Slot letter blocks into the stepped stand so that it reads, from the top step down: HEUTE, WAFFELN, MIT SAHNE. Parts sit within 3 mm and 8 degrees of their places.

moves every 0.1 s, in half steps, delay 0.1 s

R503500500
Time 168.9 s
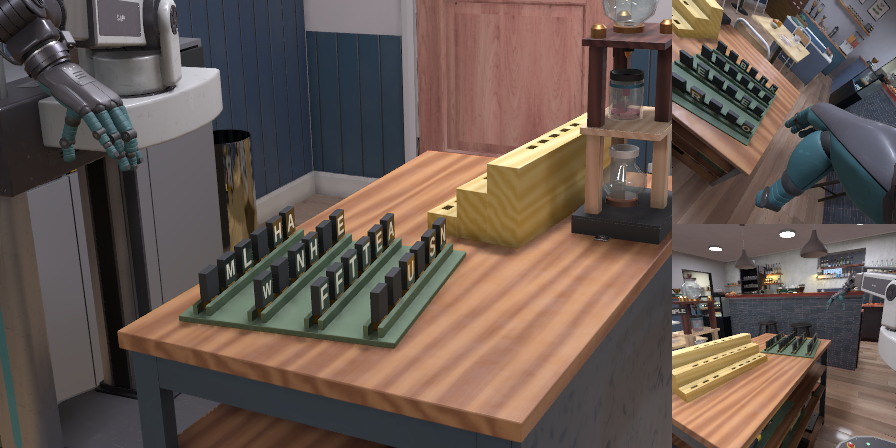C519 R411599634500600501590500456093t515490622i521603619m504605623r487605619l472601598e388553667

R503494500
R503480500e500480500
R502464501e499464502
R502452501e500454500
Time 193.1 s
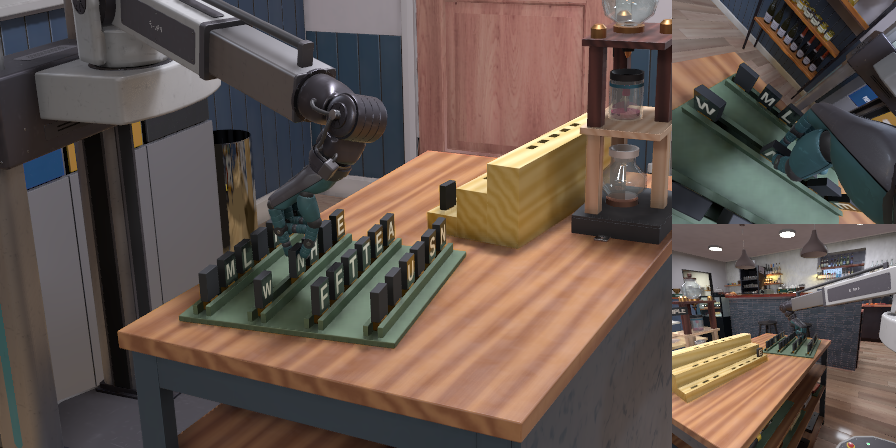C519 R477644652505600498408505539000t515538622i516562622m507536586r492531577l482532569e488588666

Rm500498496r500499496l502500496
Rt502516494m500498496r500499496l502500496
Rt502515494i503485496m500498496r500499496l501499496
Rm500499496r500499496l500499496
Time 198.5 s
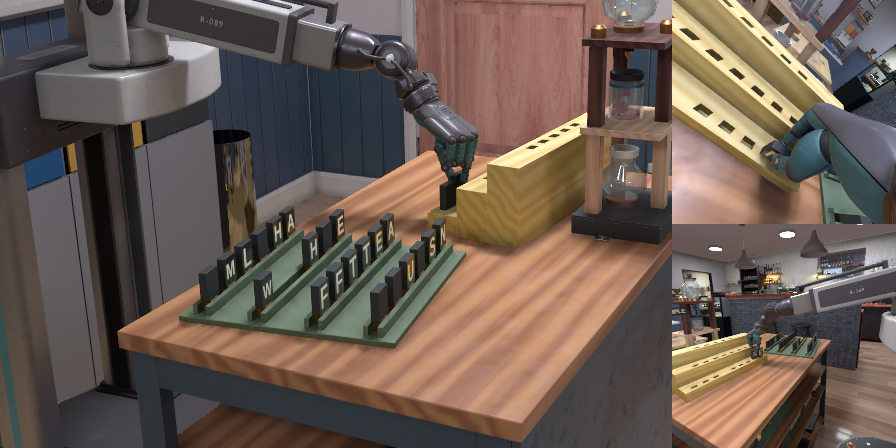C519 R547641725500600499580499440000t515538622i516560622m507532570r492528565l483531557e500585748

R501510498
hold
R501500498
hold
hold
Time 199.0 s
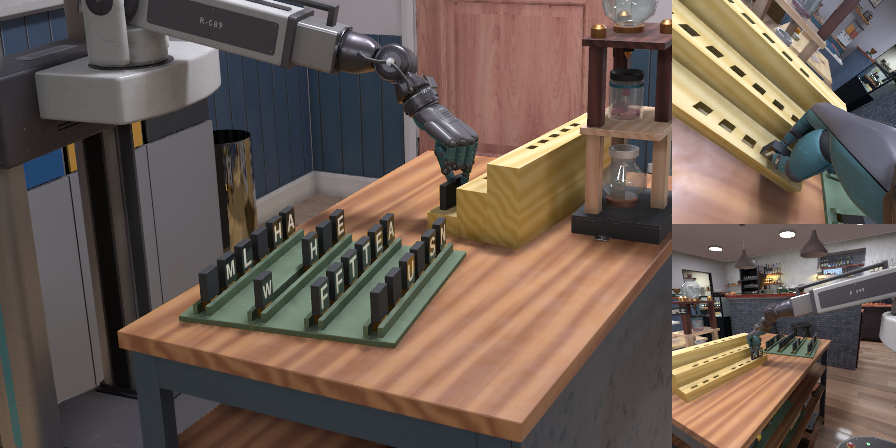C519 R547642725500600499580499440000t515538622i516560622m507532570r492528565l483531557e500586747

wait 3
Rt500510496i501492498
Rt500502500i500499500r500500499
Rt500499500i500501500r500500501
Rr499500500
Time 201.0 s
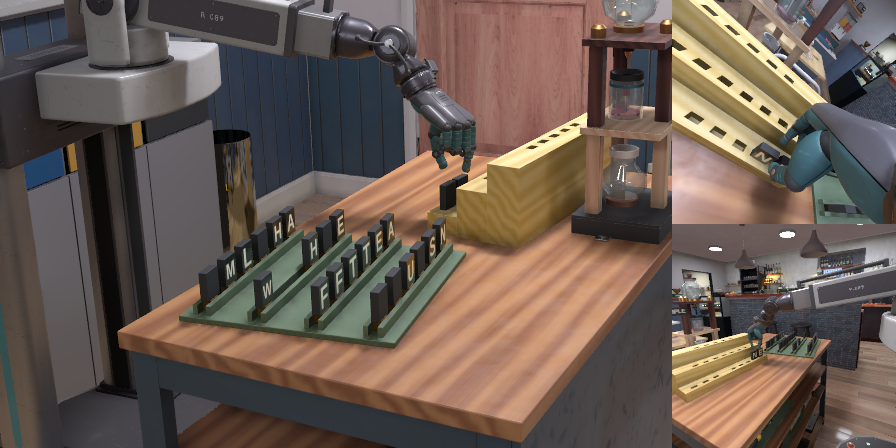C519 R544633723500600500571500429015t515524622i515572623m507535584r492531577l482532568e498578748

R434494466502570501500m499501503r500500501l500500503
R421500459500584503500
R413502457500592503500
R413502457502592501500
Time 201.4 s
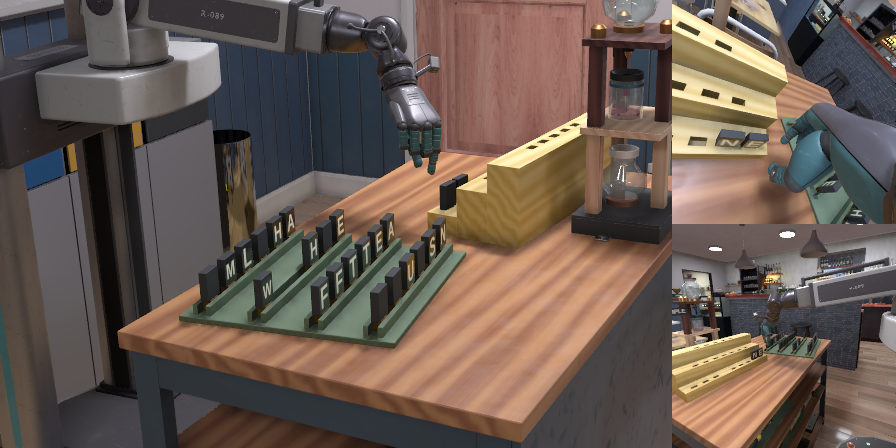C519 R528632715500600502520501402016t515523622i515572623m506536587r492531579l482532570e495577749

R412502455502594501500
R412502455500594503500
R412502455502594504500
R410502454503596502500
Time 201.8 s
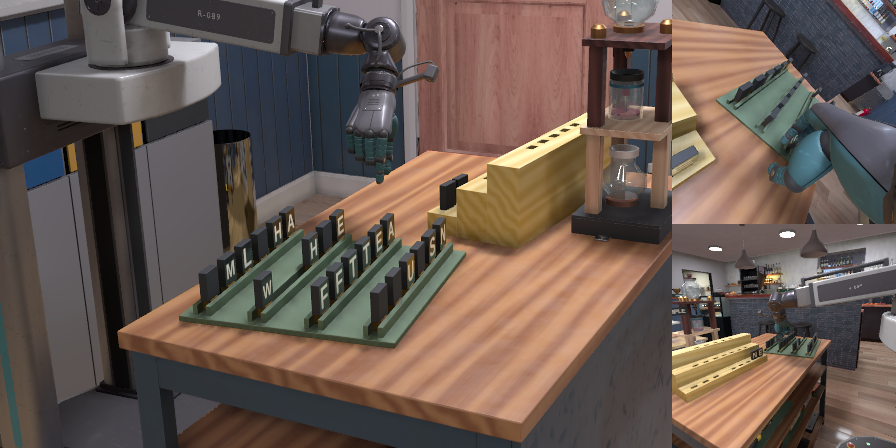C519 R509632706502600502454503411016t515523622i515572623m506536587r492531579l482532570e495577741

R412502455502594501500
R410502457502594501500
R410502457502594501500
R412500455502594501500t500503500
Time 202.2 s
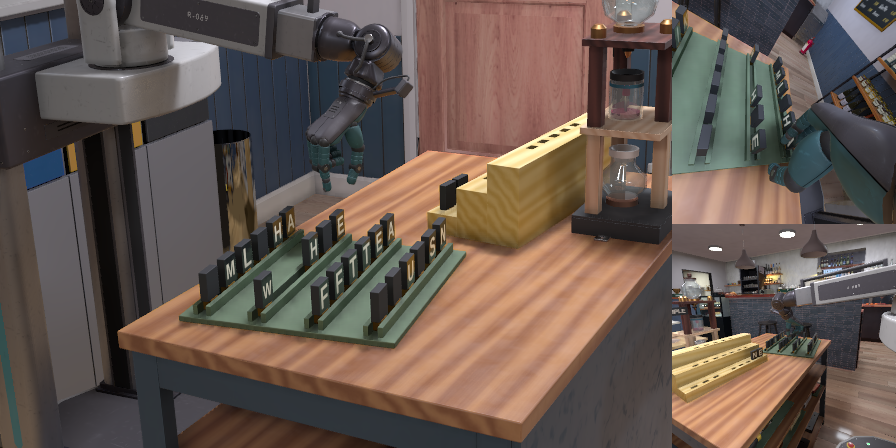C519 R490632697504600501408504461016t515523622i515572623m506536587r492531579l482532570e491577725

R412500455502594501500t500504500i500498500
R418502460502586501500t500504500
R429502465502576501500
R445504471500560500500i500498500
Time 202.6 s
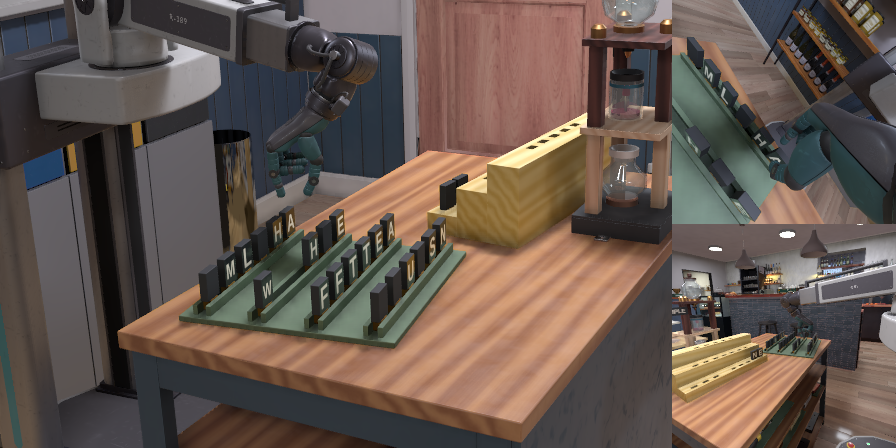C519 R473632689505600499403505522011t515527622i515570623m506536587r492531579l482532570e481577705

R463512479500540500500
R481518489500522500500i500498500
R492518494t500501500i500502500
R498514499t500506498i500497499m501500499r500500498l500500499
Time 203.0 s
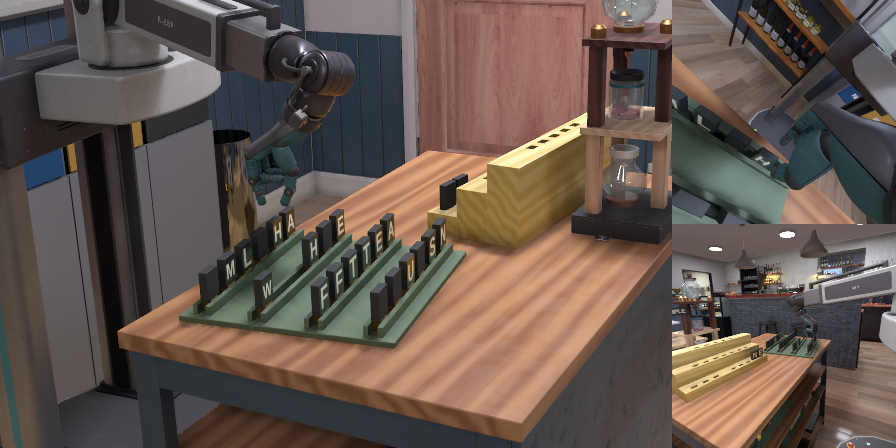C519 R467635686505600498409506541010t515528622i516569623m506536587r492531579l482532570e475579698

R500506500502500501500t500500499i499500500m501500500r500500499l500500501
Rt500501499i500501500l500500501
R501500498t501505499i501496500m500499498r500499498l501500499
Rt501512497i501490498m500498496r500499496l501499496
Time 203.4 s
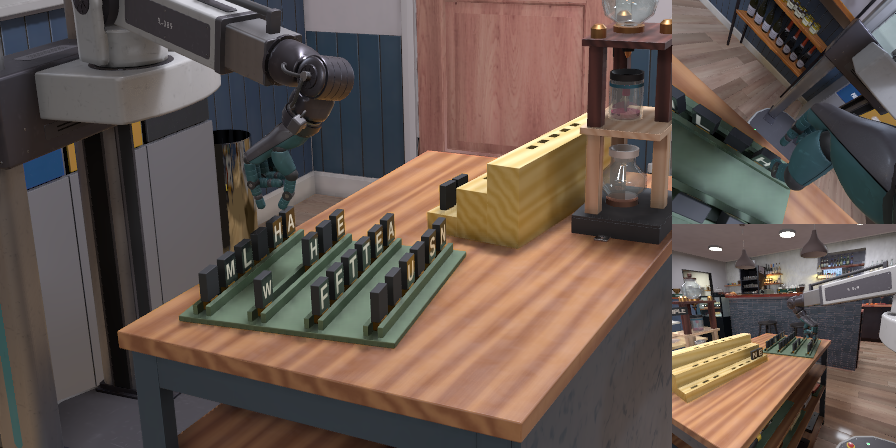C519 R467636686505600498409505542006t515531621i516568623m507536586r492531578l482532570e475580698

R501502498t501513497i501488498m500498496l502499496
R504508498500496500500t499493502i499505501m500501502r500500501l500501502
R504516498500494500500t499490503i499506501
R504528498t499494503i499504501
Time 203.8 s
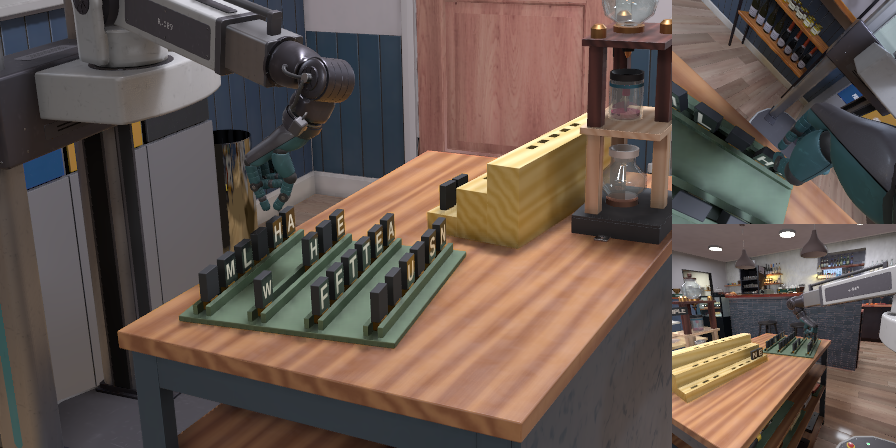C519 R467638686505600498408505539003t515533621i515565623m507536586r492531577l482532569e476581698

R504536498500498500500t500503501
R503532500t500505500i500499500
R503520500t500506500i500497500
R501510498i501496499
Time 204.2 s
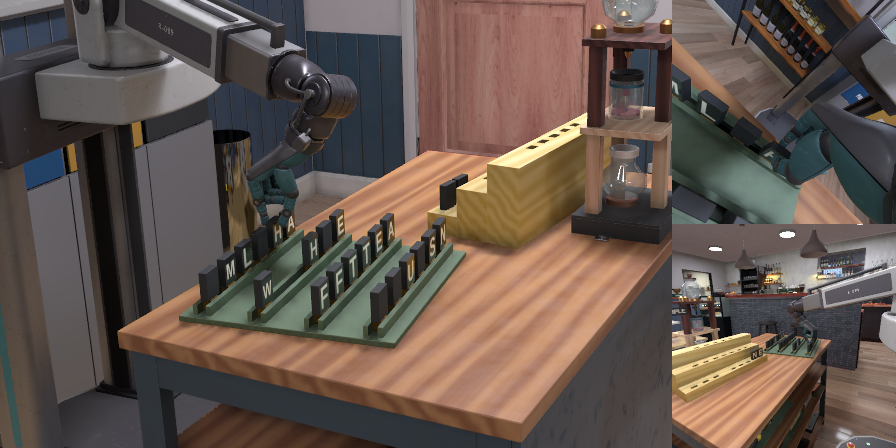C519 R468644686505600498408505539000t515536622i515564622m507536587r492531578l482532570e476586698

Rt500504500i501495499
Rt500501499i500499500
Rt501506497i501494499m500499498r500500498l501500499
Rt502512495i502488497m500498496r500499496l501499496
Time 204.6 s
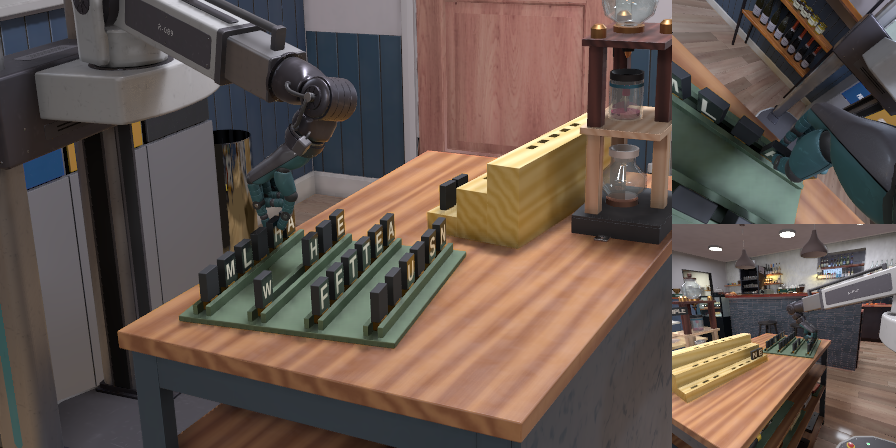C519 R468644686505600498408505539000t515537622i516562622m507536586r492531578l482532570e476587698

Rt501514494i502485496m500498496
Rm500498496r500499496l502499496
Rm500498496r500499496l502500496
Rm500498496r500499496l501500496
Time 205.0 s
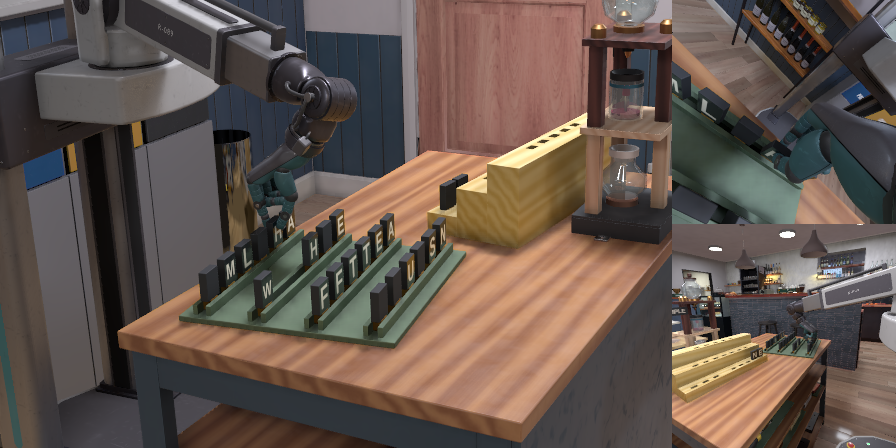C519 R468644686505600498408505539000t515538621i516561622m507534582r492530573l483531564e476587698

Rm500499496r500499496l501499496
Rm500499496r500499496l500499496
Rm500499496r500499496l500500496
Rt502513495m500499496r500499496
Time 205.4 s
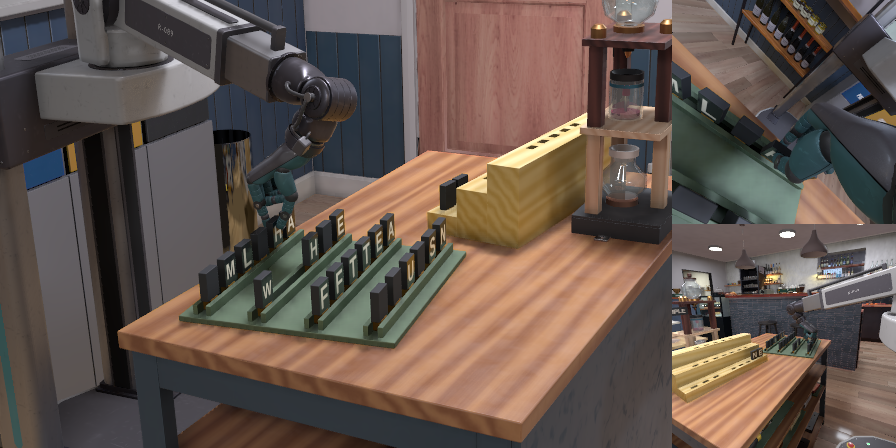C519 R468644686505600498408505539000t515538621i516561622m507533578r492528569l483531559e476587698

Rm500499496r500500496
R502500501m500499496l500500499
hold
Rm500500497r500500497
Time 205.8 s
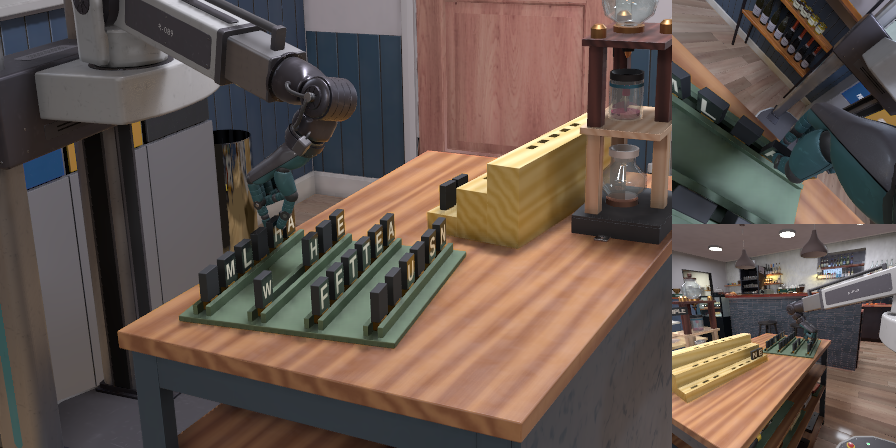C519 R468644686505600498408505539000t515538621i516561622m507532573r492528566l483531557e476587698

hold
hold
R503494500m500501498r500501498
R503482500
R504456501500496500500
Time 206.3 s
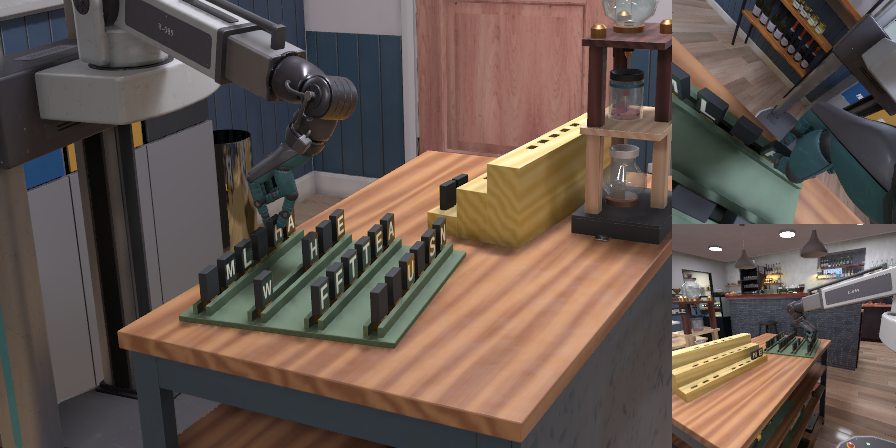C519 R468643686505600498408505539000t515538621i516561622m507533570r492529564l483531556e476585698

R508430503500492500500
R522408510498478499500
R540404520497462498500
R562420534499440502500
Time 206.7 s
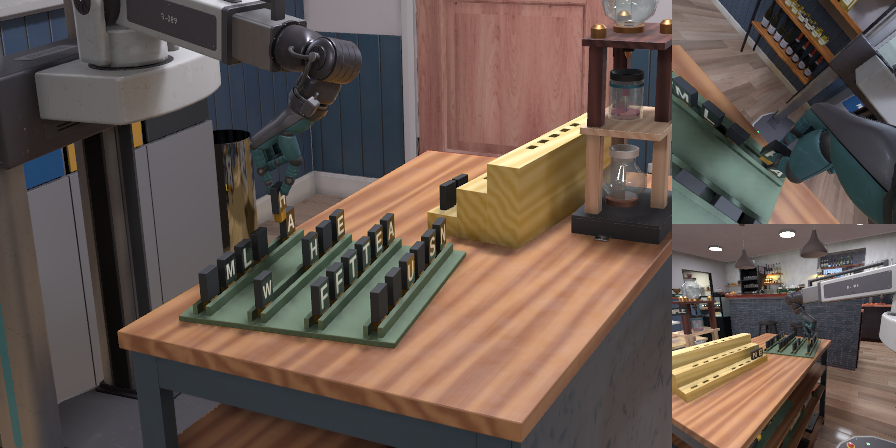C519 R472625689506600498403506523000t515538621i516561622m507533570r492529564l483531556e480570704

R582444543501424506500
R598470549501410506500
R603490552500404503500
R603498555499400502500
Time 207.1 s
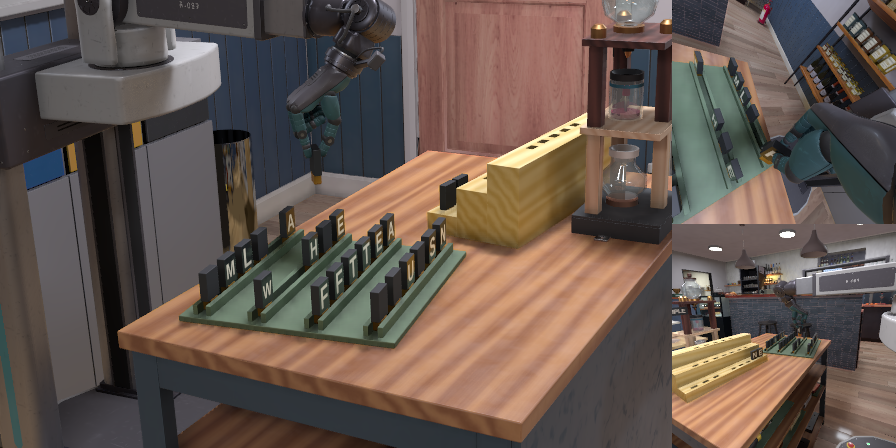C519 R491617699503600502407503462000t515538621i516561622m507533570r492529564l483531556e493565725

R603500555499400502500
R603502555500402500500
R604502553498402499500
R604500553498400499500
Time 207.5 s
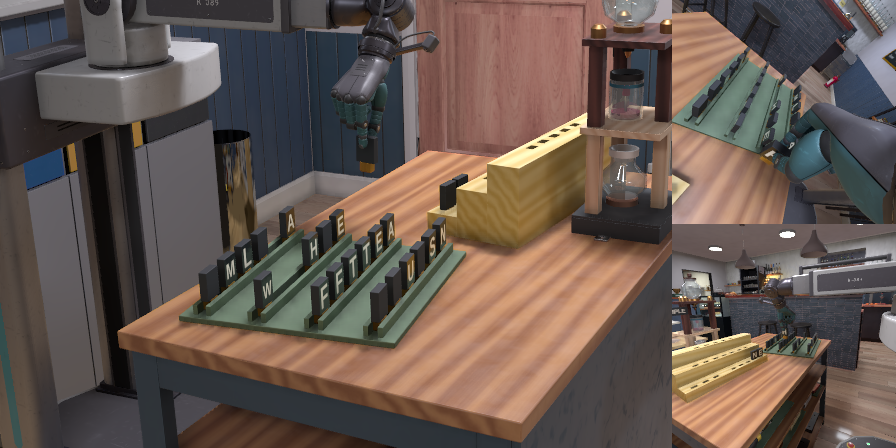C519 R513617711500600502456502410000t515538621i516561622m507533570r492529564l483531556e499565745

R603500555498400499500
R603500555500400497500
R604502553500400497500
R599502550498404496500
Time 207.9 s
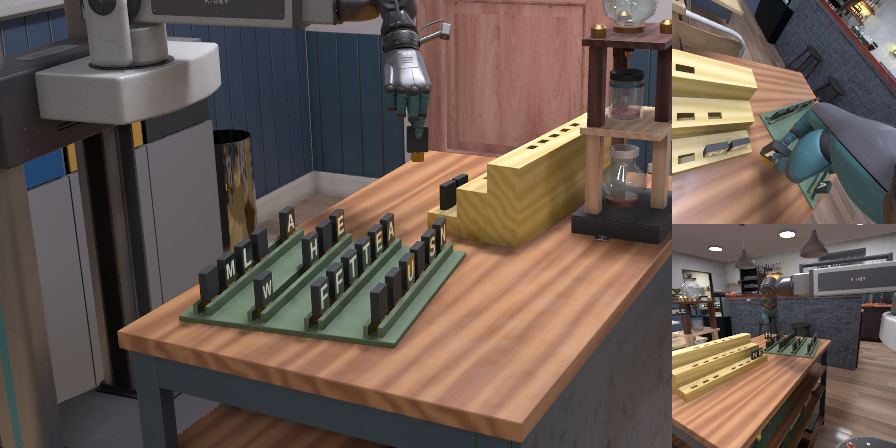C519 R535617723498600501527501404000t515538621i516561622m507533570r492529564l483531556e501565755

R595508549498408496500
R579530541500422497500
R561554531501440496500
R539572517501464496500
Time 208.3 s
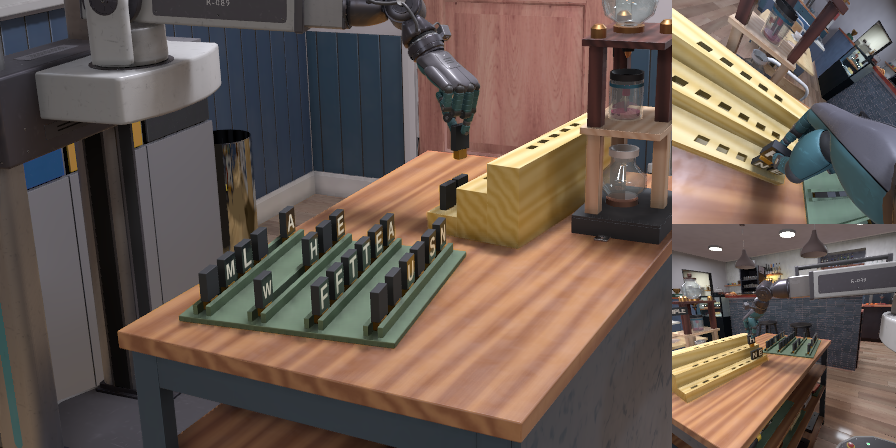C519 R551623732499600498574500433000t515538621i516561622m507533570r492529564l483531556e505570755

R521576508502480497500
R507558500
R501534498
hold
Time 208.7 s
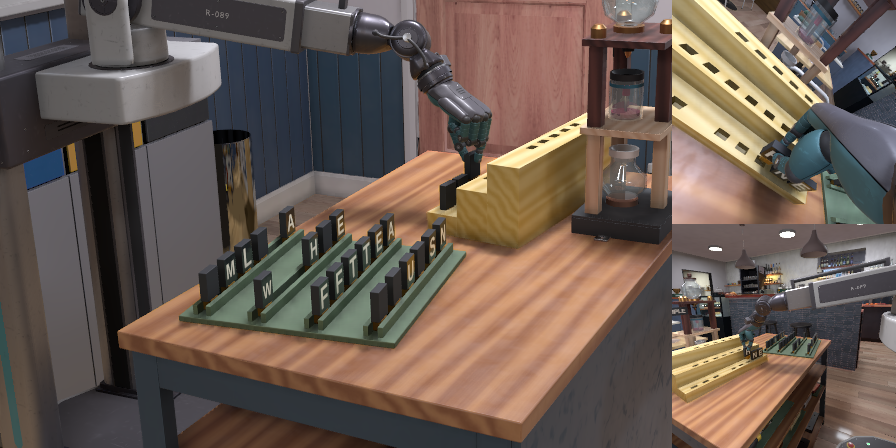C519 R554636734500600499580500440000t515538621i516561622m507533570r492529564l483531556e506580754

R500504497500500500500
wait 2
R501500498
R500502500
R499504502
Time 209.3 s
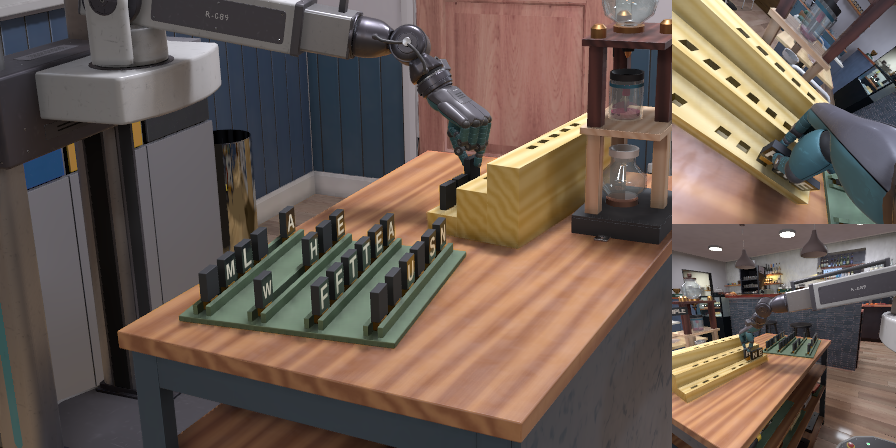C519 R554636734500600499580500440000t515538621i516561622m507533570r492529564l483531556e506581754

R500506500
R501510498
R501512498
R501512498
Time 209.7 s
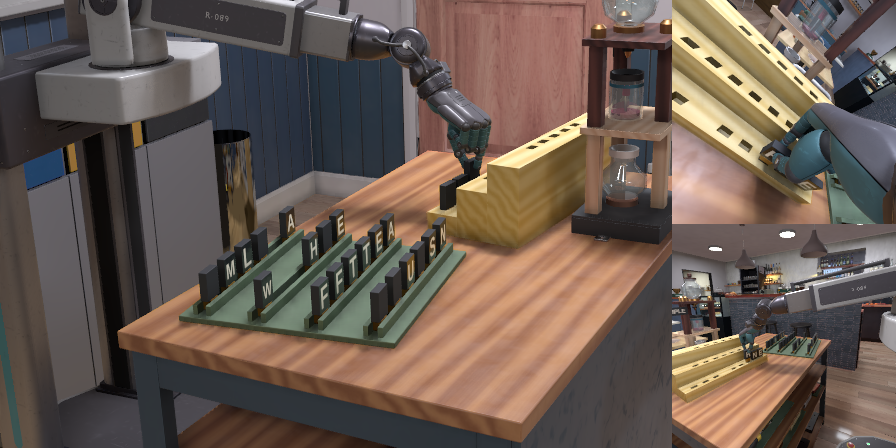C519 R554638734500600499580500440000t515538621i516561622m507533570r492529564l483531556e506583755

R500512497
R500512497
R500510497
R501510498
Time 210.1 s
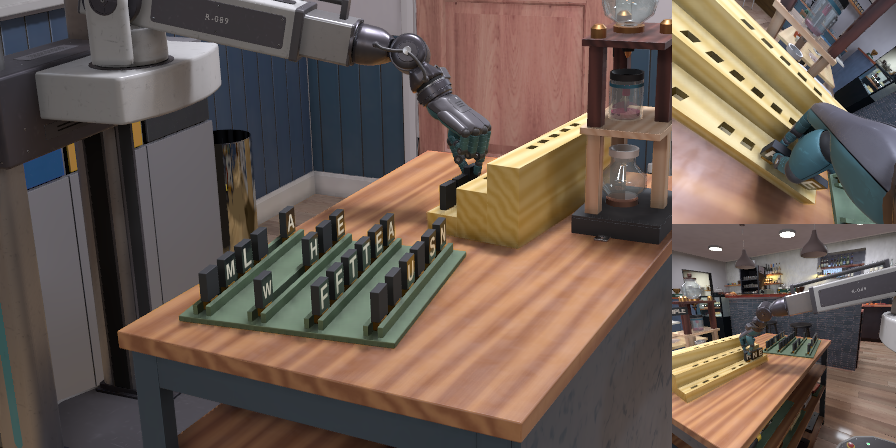C519 R554641734500600499580500440000t515538621i516561622m507533570r492529564l483531556e506585754

R501512498
R501512498
R500508497
hold
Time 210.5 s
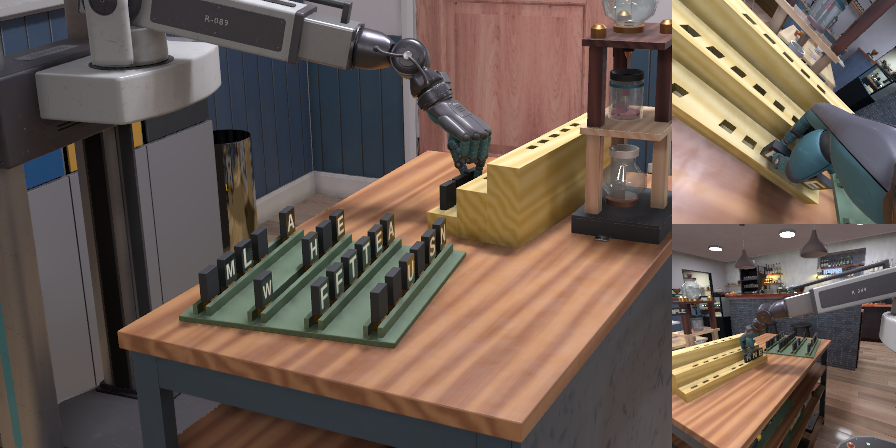C519 R554642734500600499580499440000t515538621i516561622m507533570r492529564l483531556e506586754

R500500500
hold
hold
R501500498
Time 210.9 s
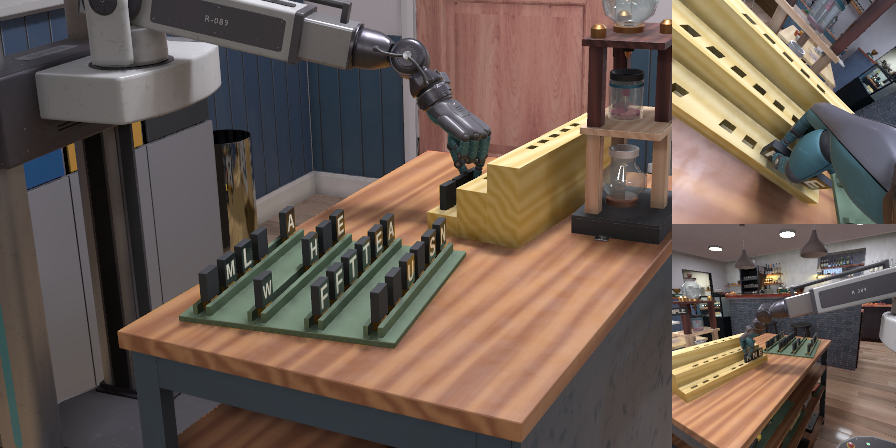C519 R554642734500600499580499440000t515538621i516561622m507533570r492529564l483531556e506586754

hold
hold
Rt501506498i501493499
Rt499500500i500501500r500500499
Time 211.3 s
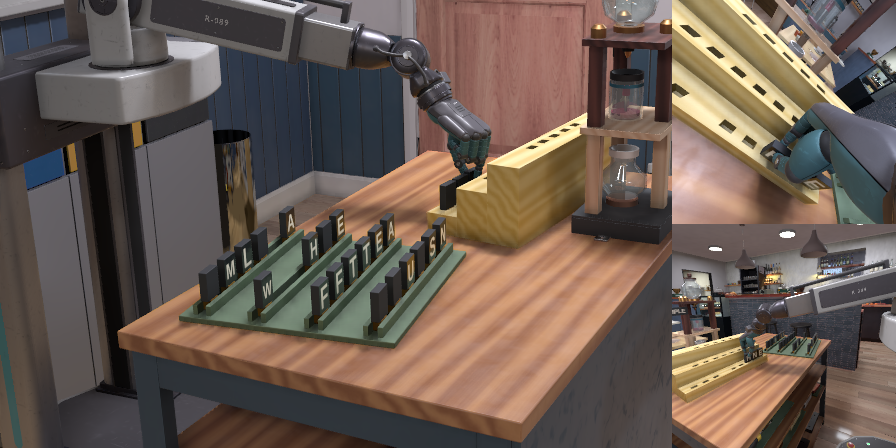C519 R554642734500600499580500440000t515538621i516562622m507533570r492529564l483531556e506586754

Rt500499500r500500499
Rr499500500
Rt501499500i500501500r499500500
Rr500500499
Rt500496499i499504500r500500499
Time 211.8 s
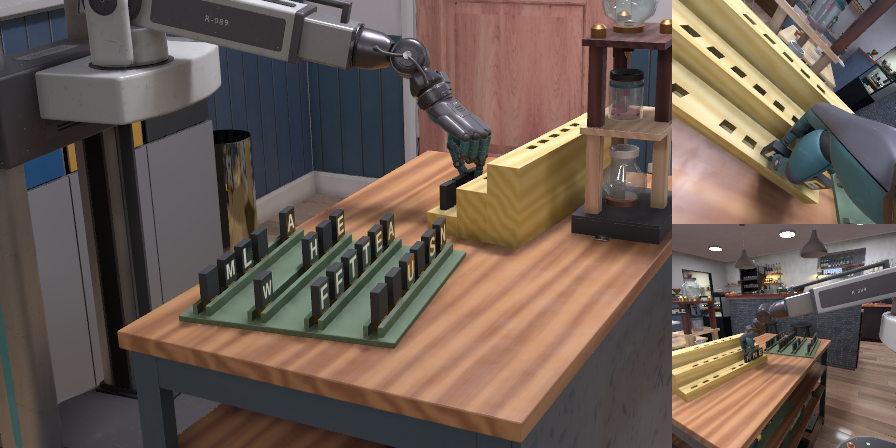C519 R554642734500600499580500440000t515536622i516563622m507533570r492529564l483531557e506586754

hold
Rt500496500m500500503r500500503l500500502
Rt500496501m500500507l500500505
R501496498i500499500m500502511r499501509l500501509
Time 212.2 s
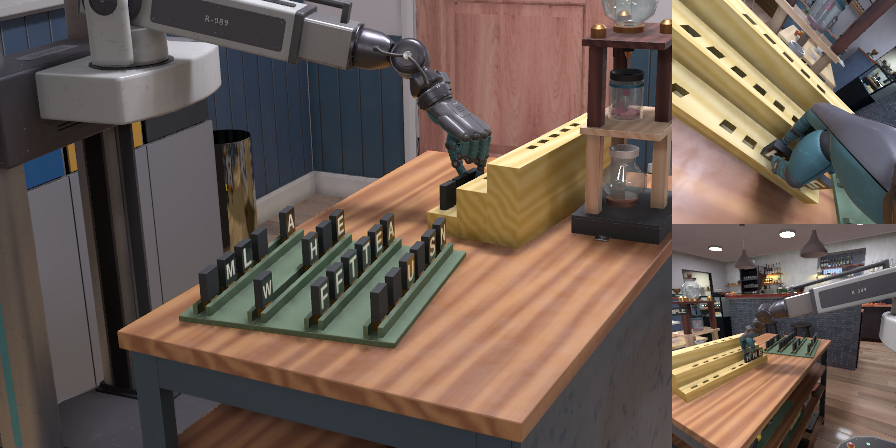C519 R554642734500600499580500440002t515532621i515566623m507533572r492529565l483531558e506586754

R502488497i500499500m500501506r499501506l500500506
R499474494500504500500t500496500i500502500m500501503r499501504l500500506
R492458494500508500500t500493500i500506500m499502507r500501503l500500505
R478454490500522500500r500501503
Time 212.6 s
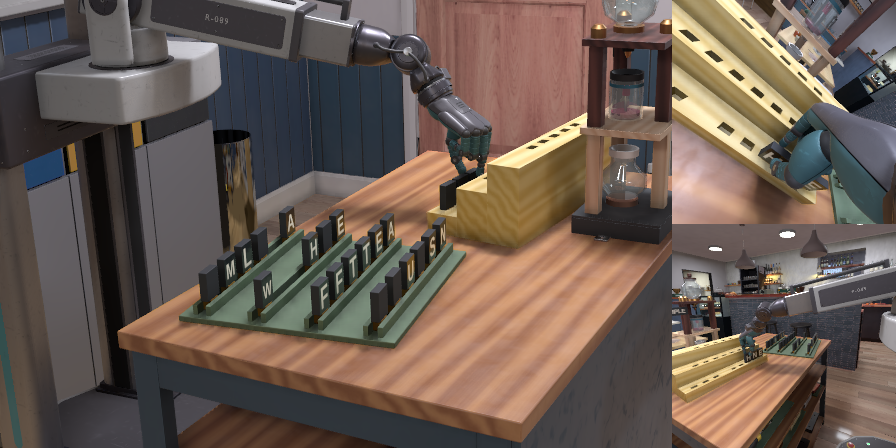C519 R554638733500600499579499439007t515528622i515567623m507534580r492530573l482531565e506582755

R462468481502540501500m500501505r500501503
R445486474502558501500m500501502r500501503l500501502
R428496467502574501500
R416500463502586501500l500501502
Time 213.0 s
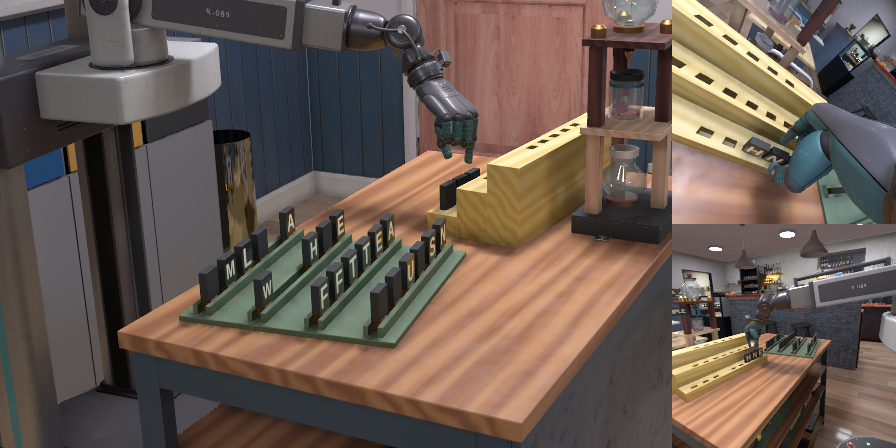C519 R545632730500600500555500416015t515524622i515572623m506536586r492531577l482531569e502578757

R411502460502594501500
R409502459502596501500
R409502456500596503500
R409502459502594504500
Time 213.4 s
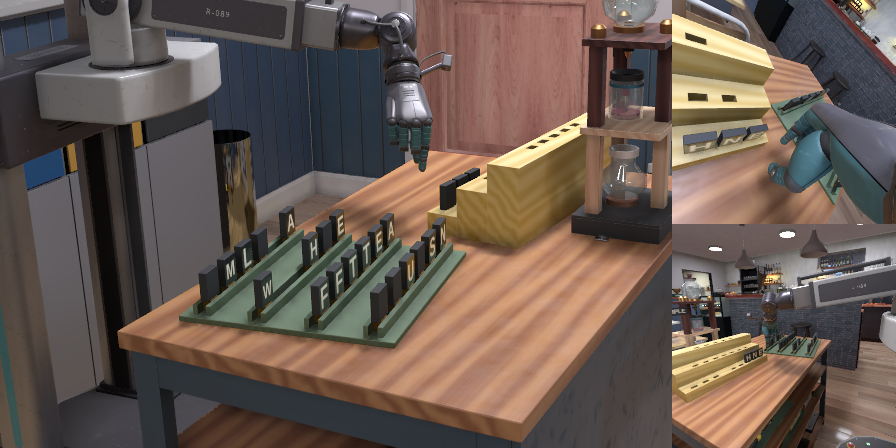C519 R526632722501600502491502400016t515523622i515572623m506536587r492531578l482532570e500577754

R409502459503596502500
R411502460502594501500
R409500459502596501500
R409500459502594501500
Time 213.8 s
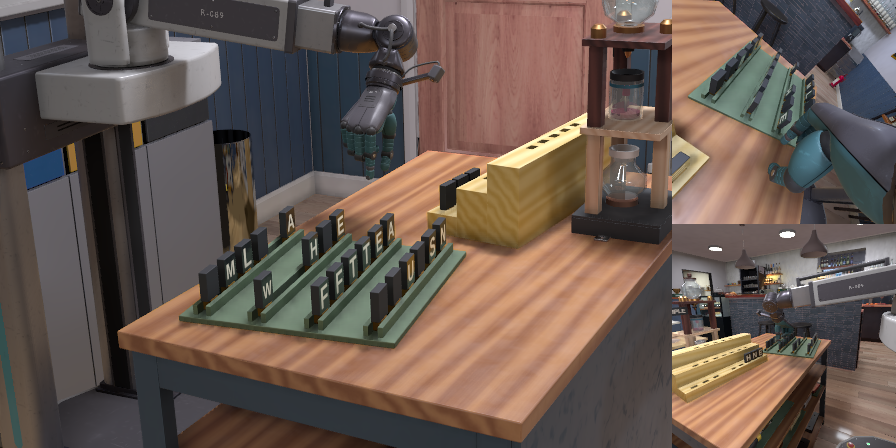C519 R507632713503600502429503429016t515523622i515572623m506536587r492531578l482532570e499577742

R409502459502594501500
R409502459502596501500t500503500i500496499
R409502459503594500500i500493500
R418500464503586500500t501507499i501489499m500499498r500499497l501500499
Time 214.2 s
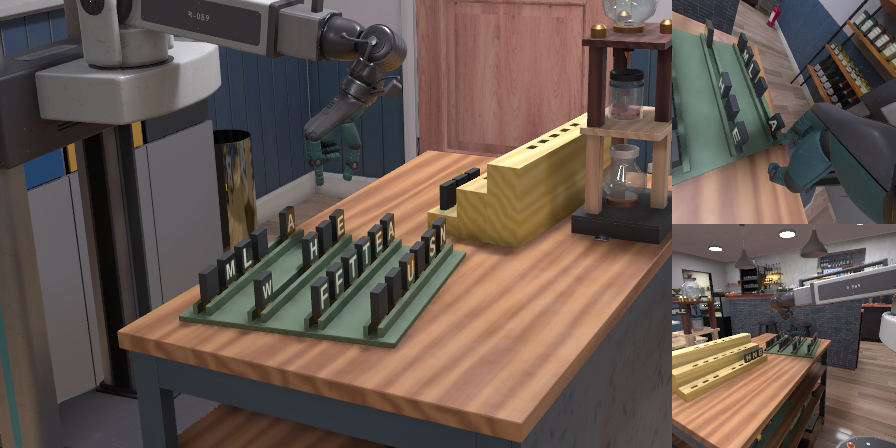C519 R488632705505600500401505491013t515525622i515569623m506536587r492531578l482532570e490577722

R429500470500574500500t500501500i500499500m501500500r499500500l501501500
R447506475500556500500t500502500i500499500m501500500
R465514483502536501500t499499501i499505501m500501501r500500501
R482518490502520501500l500500501
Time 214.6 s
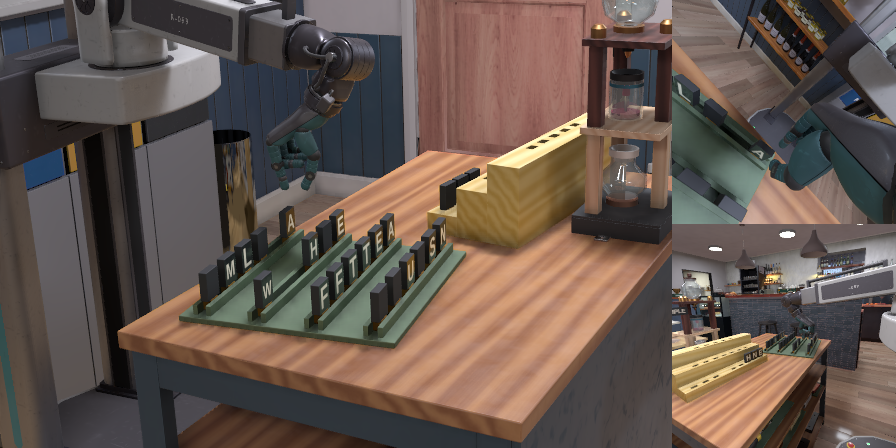C519 R474633699505600498408506538007t515528622i515565623m507536586r491532578l482532570e480578709

R495518497
R501514498i500501500
R501506498r500500499
hold
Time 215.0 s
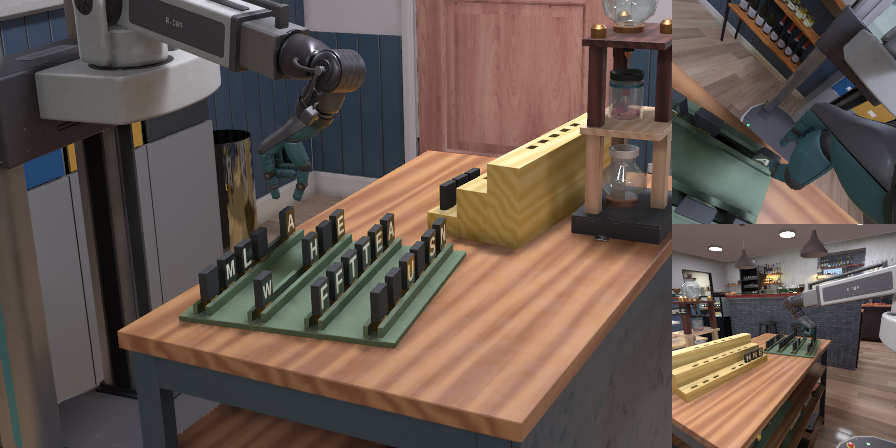C519 R472636698505600498410505544010t515527622i515568623m506537587r491531579l482532570e479580708

hold
hold
R503506500500498500500
R504516498500494500500t500503500
R504528498t500506500i500497500
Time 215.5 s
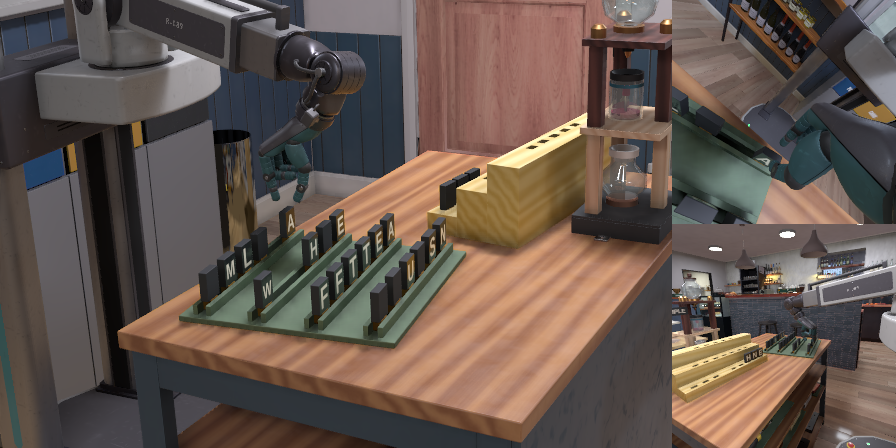C519 R472638698505600498409505542009t515528622i515568623m506537587r491531578l482532570e479581708

R501536498t500506500
R501532498500498500500t500506500i500496500
R501520498t500505500i500496500
R501510498t500504499i501495499
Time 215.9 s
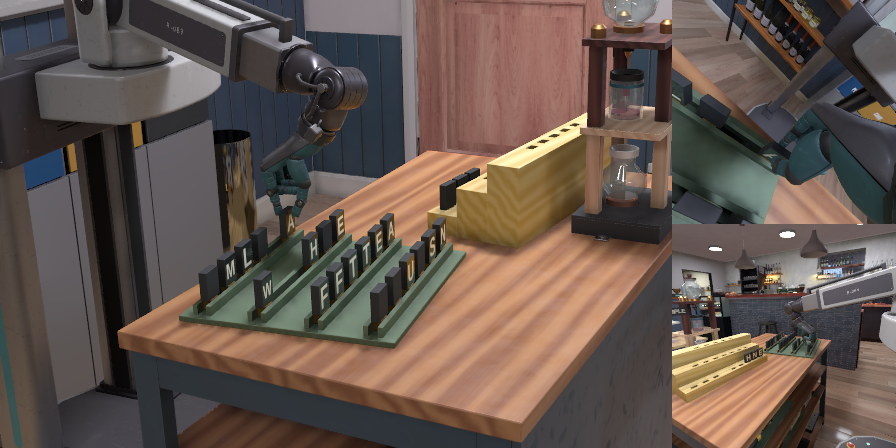C519 R473644698505600498409505540000t515535622i516564622m506537587r491531578l482532570e480586708

Rt500505499i501495499
Rt500501500i500501500
Rt501505498i501496499m500499499r500500498l501500499
Rt501510496i501489498m500498496r500499496l501499497
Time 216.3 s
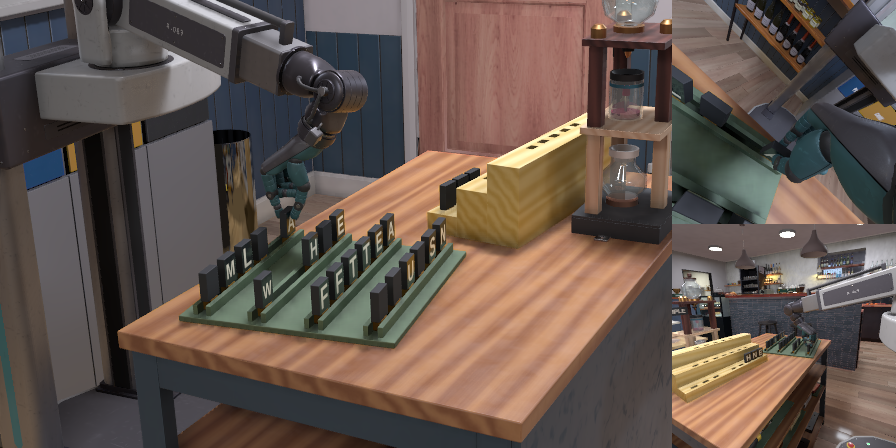C519 R473644698505600498409505540000t515537622i516562622m506537587r491531578l482532570e480586708

Rt502514494i502485496l502499496
Rm500498496r500499496l502499496
Rt501514495i502485496m500498496r500499496l502500496
Rm500498496r500499496l501499496
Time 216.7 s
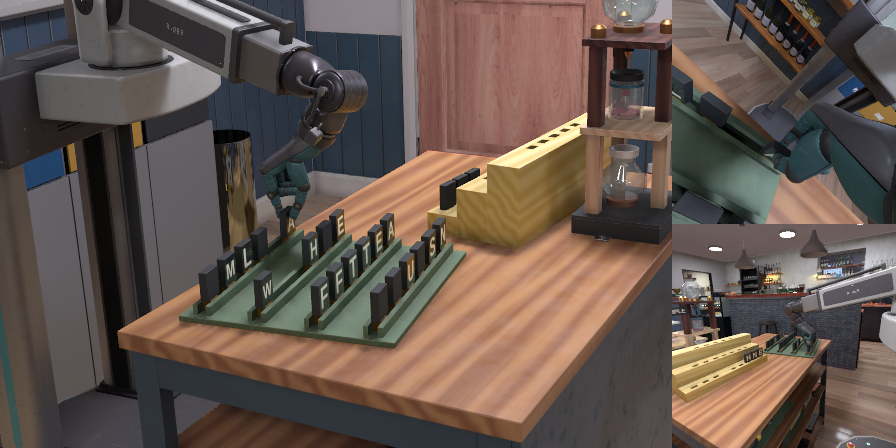C519 R473644698505600498409505540000t515538622i516561622m506534582r492530574l483531565e480586708

Rm500499496r500499496l501499496
Rt502515494i502487496m500499496r500499496l501499496
Rm501499496r500499496
Rm501499496r500499496l500500498
